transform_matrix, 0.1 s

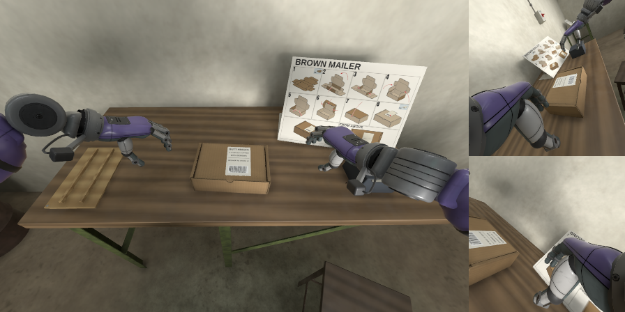R 506 -227 939, 41 12 -91, 87 25 42, 62, tips 15 8 124, 21 85 125, 4 85 125, -12 86 122. L 492 212 953, 10 -14 -98, -59 79 -17, 62, tips 15 -9 124, 21 -86 125, 4 -86 126, -13 -86 122. Base. Head 0 48. Camera 167 0 1307, 67 0 -74, 0 -100 0
right matrix: -0.279 0.869 0.408 0.506 0.960 0.253 0.118 -0.227 -0.001 0.425 -0.905 0.939; gripper: 0.062; thumb: 0.015 0.008 0.124; index: 0.021 0.085 0.125; middle: 0.004 0.085 0.125; ring: -0.012 0.086 0.122
left matrix: -0.804 -0.586 0.100 0.492 -0.595 0.791 -0.141 0.212 0.003 -0.173 -0.985 0.953; gripper: 0.062; thumb: 0.015 -0.009 0.124; index: 0.021 -0.086 0.125; middle: 0.004 -0.086 0.126; ring: -0.013 -0.086 0.122
base: 0.000 0.000 0.000
head: 0.000 0.839

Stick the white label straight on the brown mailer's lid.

done
